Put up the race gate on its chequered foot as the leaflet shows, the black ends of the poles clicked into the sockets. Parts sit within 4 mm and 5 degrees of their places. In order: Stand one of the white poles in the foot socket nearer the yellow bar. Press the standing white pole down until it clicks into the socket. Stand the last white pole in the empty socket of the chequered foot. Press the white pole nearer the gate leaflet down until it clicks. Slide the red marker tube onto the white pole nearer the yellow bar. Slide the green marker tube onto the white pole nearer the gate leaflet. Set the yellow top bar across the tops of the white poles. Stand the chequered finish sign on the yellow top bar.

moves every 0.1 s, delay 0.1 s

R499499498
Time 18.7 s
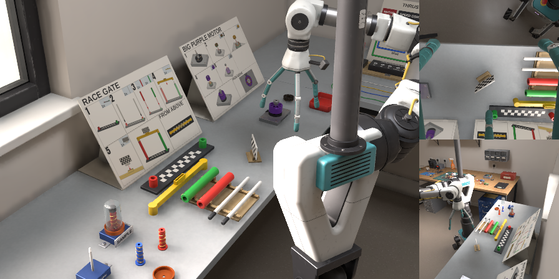C531 R564688601500600500413500451175t500404700i583548700m417548700e650629587

R499498498t500506500i495497500m505497500
R500496498t500512500i490494500m510494500
Rt500512500i490494500m510494500
Rt500511500i491495500m509495500
Rt500511500i490495500m510495500
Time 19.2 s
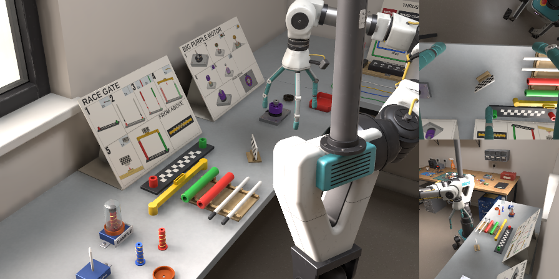C531 R564688601500600500413500451156t500416700i573542700m427542700e650629587

R499498499t500511500i491495500m509495500
Rt500511500i491495500m509495500
Rt500511500i491494500m509494500
Rt500511500i491494500m509494500
